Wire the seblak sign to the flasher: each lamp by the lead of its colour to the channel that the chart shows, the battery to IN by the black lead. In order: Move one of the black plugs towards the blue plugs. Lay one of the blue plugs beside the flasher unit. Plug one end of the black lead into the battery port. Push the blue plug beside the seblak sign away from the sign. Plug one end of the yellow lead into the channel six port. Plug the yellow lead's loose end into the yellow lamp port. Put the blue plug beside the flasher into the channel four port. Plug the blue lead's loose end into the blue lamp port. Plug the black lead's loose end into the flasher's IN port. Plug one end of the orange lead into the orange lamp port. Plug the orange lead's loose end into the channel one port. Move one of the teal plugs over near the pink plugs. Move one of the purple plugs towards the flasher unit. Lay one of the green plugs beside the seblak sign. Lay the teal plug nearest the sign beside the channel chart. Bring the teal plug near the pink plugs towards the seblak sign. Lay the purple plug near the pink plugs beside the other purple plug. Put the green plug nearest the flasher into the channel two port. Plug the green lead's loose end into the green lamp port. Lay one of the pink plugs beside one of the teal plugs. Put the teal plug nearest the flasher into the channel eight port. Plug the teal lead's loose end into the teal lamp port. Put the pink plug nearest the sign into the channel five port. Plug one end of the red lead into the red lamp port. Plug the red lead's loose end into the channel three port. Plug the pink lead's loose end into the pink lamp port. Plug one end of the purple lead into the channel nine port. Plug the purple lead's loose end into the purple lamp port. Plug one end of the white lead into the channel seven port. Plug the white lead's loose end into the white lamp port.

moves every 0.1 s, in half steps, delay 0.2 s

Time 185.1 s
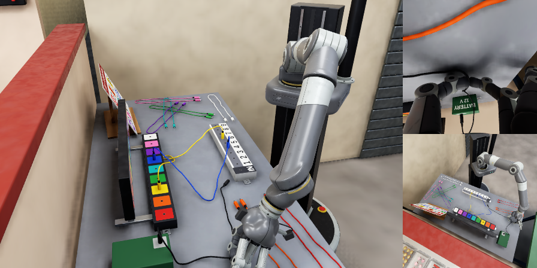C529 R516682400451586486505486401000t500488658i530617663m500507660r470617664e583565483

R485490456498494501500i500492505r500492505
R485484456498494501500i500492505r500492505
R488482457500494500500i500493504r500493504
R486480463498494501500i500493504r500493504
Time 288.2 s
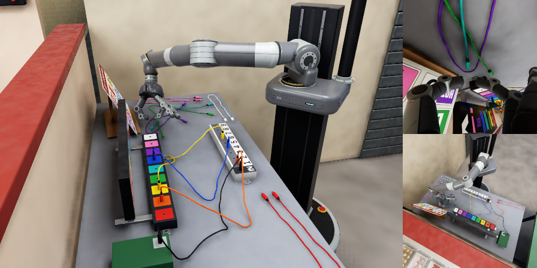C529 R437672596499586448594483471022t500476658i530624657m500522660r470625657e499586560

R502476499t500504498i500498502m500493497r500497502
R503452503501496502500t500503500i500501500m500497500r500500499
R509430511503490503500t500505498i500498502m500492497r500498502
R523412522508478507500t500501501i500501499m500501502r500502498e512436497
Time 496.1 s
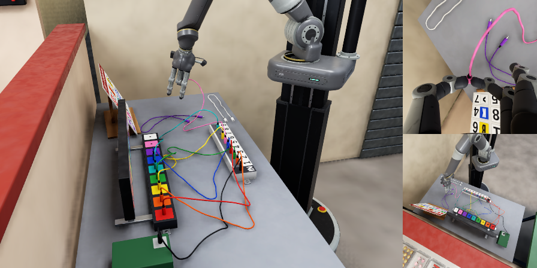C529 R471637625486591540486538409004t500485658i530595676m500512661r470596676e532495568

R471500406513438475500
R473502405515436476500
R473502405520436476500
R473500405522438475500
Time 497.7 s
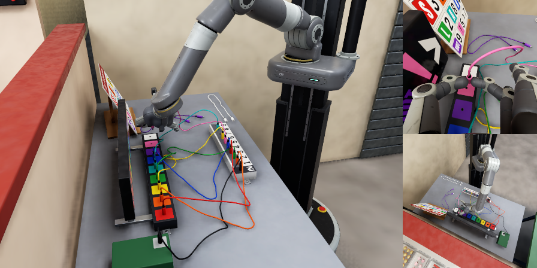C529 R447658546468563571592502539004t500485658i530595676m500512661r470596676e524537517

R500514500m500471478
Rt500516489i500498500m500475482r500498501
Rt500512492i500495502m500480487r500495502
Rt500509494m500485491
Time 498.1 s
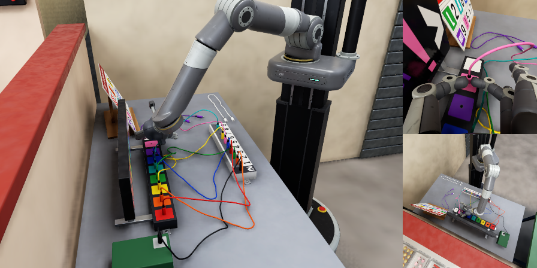C529 R446664545466561572591500542004t500485658i530594677m500512661r470595676e523541516

R499502503i500499501r500498501
R498508505499500503500i500502499r500501499
R495514509498500505500
R495518509498500505500i500503499r500502499
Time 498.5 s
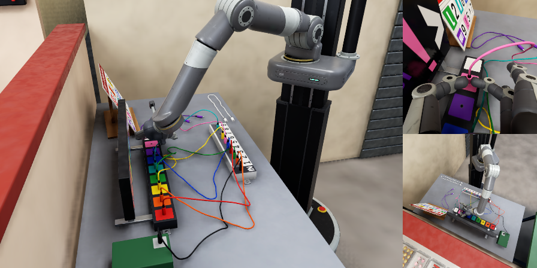C529 R446664545466561571591501543004t500484658i530591678m500512661r470591678e523542516

R494518507497500503500
R495516504497500503500
R499512503
R500512500
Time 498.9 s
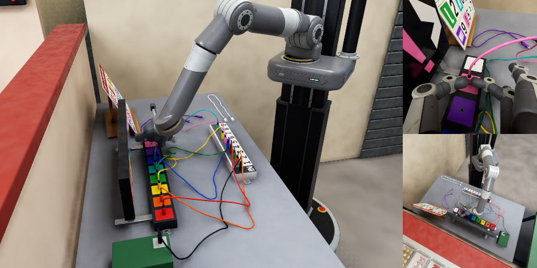C529 R445668546464561570591505542004t500484658i530594677m500512661r470593677e522544515

R500510500
Rt500510493i500500499m500483489r500501499
Rt500512492m500480487
Rt500514491m500477485
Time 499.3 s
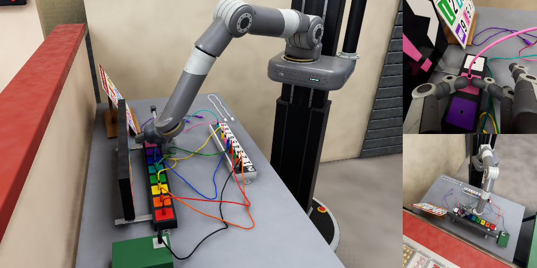C529 R445670547464561570591505542004t500484658i530594677m500512661r470594677e522546515

Rt500516489m500475482
R499506498t500518487m500471478
R499512498t500519487m500470477
R501518497
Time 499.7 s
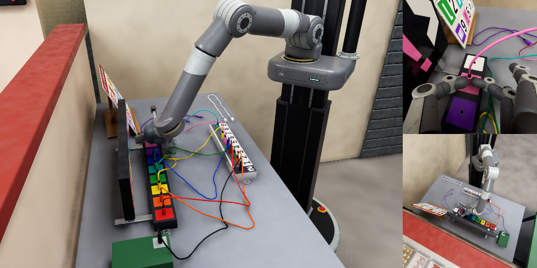C529 R445670547464561570591505542004t500485658i530594676m500512661r470594676e522546515

R501520497
R499524498
R500518500
R500514500
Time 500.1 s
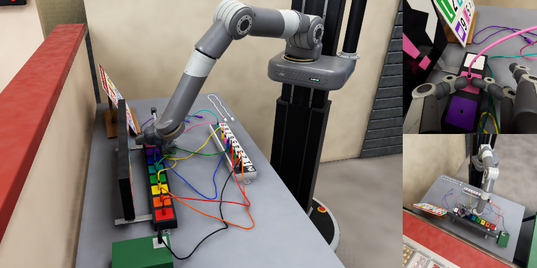C529 R445672546464561570591506542004t500484658i530594676m500512660r470595676e522548515

hold
R498510501
R498508501
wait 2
R498502501
hold
R498502501
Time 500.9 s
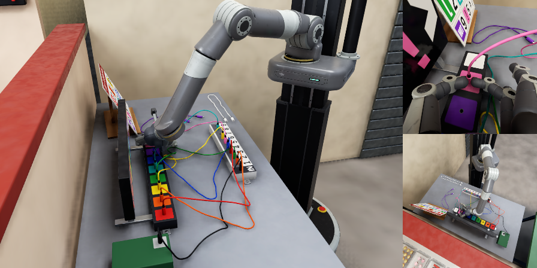C529 R445672546463561570590506542004t500484659i530594676m500512660r470595676e522548515

hold
R500500500
hold
hold
hold
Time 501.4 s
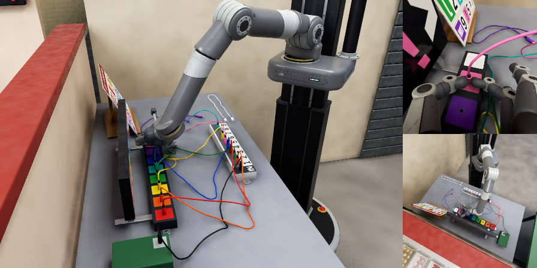C529 R445672546464561570590505542004t500484659i530594676m500512660r470595676e522548515

Rt500514491m500478486
Rt500504498m500493497
Rt500499500m500501500
Rt500497500m500502500
Rt500496500m500504500
Rt500495500i500502499m500505500r500502499
Ri500514493m500506500r500514493
Rt500498499i500517491m500504500r500517491
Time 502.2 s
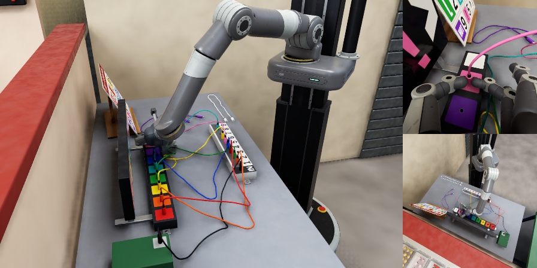C529 R445672546464561570590505542009t500482659i530594676m500514660r470595676e522548515

Ri500521488r500520488
Ri500515490r500515490
Ri500513490r500512491
Ri500508493r500509493
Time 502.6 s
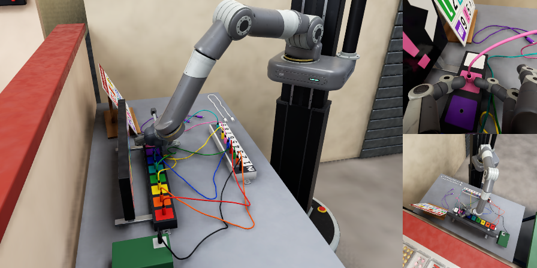C529 R445672546464561570590505542016t500479658i530614666m500519661r470613666e522548515

Ri500506495
R500502500
R502500495r500501499
R508486483
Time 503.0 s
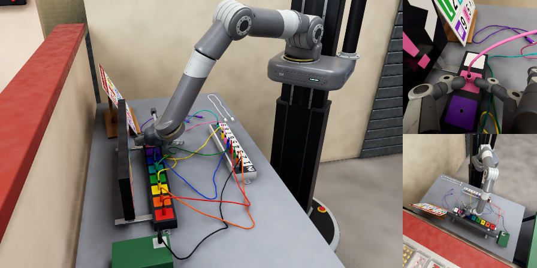C529 R445672546464561570590505542016t500479658i530624657m500519661r470624658e522548515

R515468474
R519456469
R516448471
R510438483
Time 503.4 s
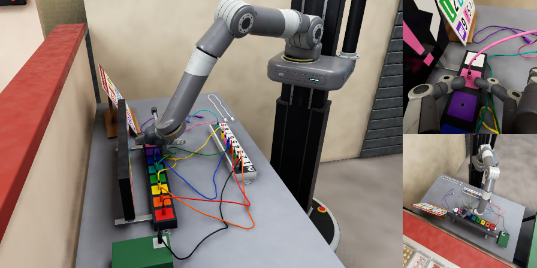C529 R447668542463561570590505543016t500479658i530625657m500519661r470624657e525542513

R505430491
R503430501496504502500
R500436509490510502500
R501454522479518507500
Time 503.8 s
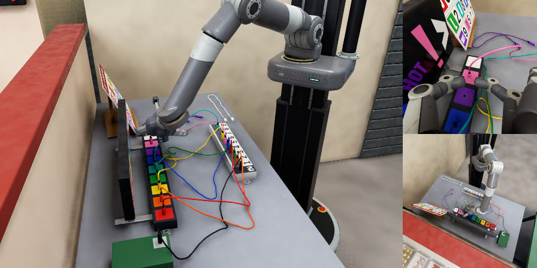C529 R449654538463562569590506542016t500479658i530625657m500519661r470624657e529530515

R504474533466528513500
R506488543456540513500
R506494548451548513500
R506496548452550510500
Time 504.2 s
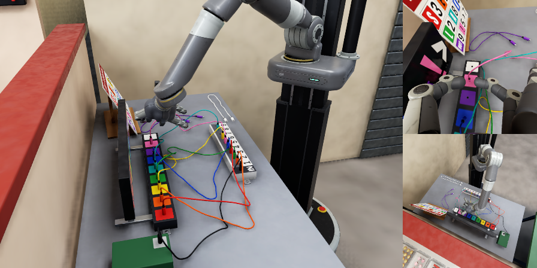C529 R450645544470573562595520524016t500479658i530625657m500519661r470624657e529517527

R506498548455552507500
R507498550455556503500
R505498550456560500500
R506498552457562497500
